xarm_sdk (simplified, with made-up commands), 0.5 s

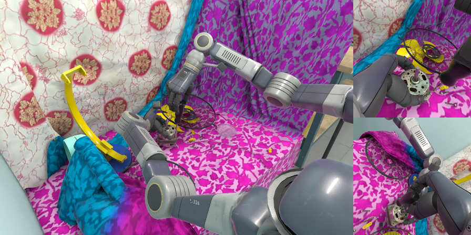R 619 -38 189, 8 11 -99, -15 98 10, 21, tips 15 28 124, 24 66 125, 6 63 125, -10 43 57, -22 42 52. L 675 -16 60, -28 -58 -76, -90 43 0, 68, tips 15 -6 125, 24 -88 126, 6 -89 126, -11 -43 56, -22 -42 51. Camera 73 441 675, 61 -52 -59, -66 -75 -2
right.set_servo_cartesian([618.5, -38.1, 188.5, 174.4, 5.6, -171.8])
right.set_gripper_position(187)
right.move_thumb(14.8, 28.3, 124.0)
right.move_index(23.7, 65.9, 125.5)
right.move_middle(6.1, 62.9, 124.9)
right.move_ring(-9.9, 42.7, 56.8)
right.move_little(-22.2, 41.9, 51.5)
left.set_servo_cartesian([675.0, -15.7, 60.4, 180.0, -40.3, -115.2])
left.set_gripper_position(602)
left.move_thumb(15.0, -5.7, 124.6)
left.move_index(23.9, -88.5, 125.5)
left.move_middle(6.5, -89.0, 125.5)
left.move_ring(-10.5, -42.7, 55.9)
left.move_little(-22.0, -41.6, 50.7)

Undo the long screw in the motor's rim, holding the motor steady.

right.set_servo_cartesian([618.7, -38.2, 188.1, 174.5, 5.6, -171.9])
right.set_gripper_position(367)
right.move_thumb(14.6, 16.4, 124.1)
right.move_index(23.8, 77.6, 125.6)
right.move_middle(6.1, 77.4, 124.7)
right.move_ring(-9.8, 42.3, 57.7)
right.move_little(-21.4, 39.9, 53.6)
left.set_servo_cartesian([675.1, -15.6, 60.5, 179.9, -40.3, -115.1])
left.set_gripper_position(472)
left.move_thumb(17.3, -48.7, 115.6)
left.move_index(22.6, -68.3, 124.4)
left.move_middle(6.1, -66.0, 120.5)
left.move_ring(-10.8, -42.9, 55.8)
left.move_little(-21.2, -40.8, 51.4)
